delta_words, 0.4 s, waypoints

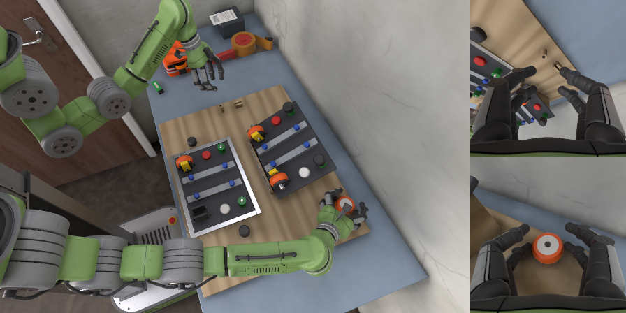R 278 809 281, 58 45 68, 76 0 -65, 55, tips 18 -36 147, 18 36 147, -18 36 147, -18 -36 146. L -130 695 692, 28 95 -12, 38 0 92, 36, tips 18 26 146, 18 -26 147, -18 -26 146, -18 26 147. Base. Camera 856, -7 87 49, 100 8 0

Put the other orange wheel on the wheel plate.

R right 0 close 45t500522495i500469491m500468491r500532491 L right 0 close 1t500500501i500499500m500499500r500500500 B500500500
